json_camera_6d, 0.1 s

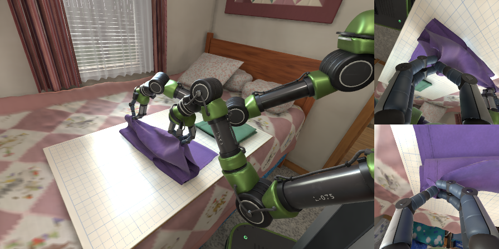R -262 -44 901, -41 78 47, 72 59 -35, 0, tips 0 -6 141, 12 7 144, -12 7 144. L -18 54 677, -2 71 70, -98 -14 12, 0, tips 0 5 141, 12 -7 144, -12 -6 143. Base. Camera 614, 9 -84 -53
{"right": {"position": [-0.262, -0.044, 0.901], "rotation": [0.553, -0.190, 0.811, 0.723, 0.593, -0.354], "gripper": 0.000, "thumb": [0.000, -0.006, 0.141], "index": [0.012, 0.007, 0.144], "middle": [-0.012, 0.007, 0.144]}, "left": {"position": [-0.018, 0.054, 0.677], "rotation": [-0.185, 0.690, -0.700, -0.982, -0.145, 0.118], "gripper": 0.000, "thumb": [0.000, 0.005, 0.141], "index": [0.012, -0.007, 0.144], "middle": [-0.012, -0.006, 0.143]}, "base": [0.000, 0.000, 0.000]}

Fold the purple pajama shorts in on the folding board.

{"right": {"position": [-0.281, -0.048, 0.881], "rotation": [0.534, -0.176, 0.827, 0.714, 0.617, -0.330], "gripper": 0.000, "thumb": [0.000, 0.017, 0.127], "index": [0.012, -0.012, 0.134], "middle": [-0.012, -0.011, 0.134]}, "left": {"position": [-0.035, 0.044, 0.654], "rotation": [-0.181, 0.692, -0.699, -0.983, -0.154, 0.102], "gripper": 0.000, "thumb": [0.000, -0.017, 0.127], "index": [0.012, 0.012, 0.134], "middle": [-0.012, 0.013, 0.133]}, "base": [0.000, 0.000, 0.000]}
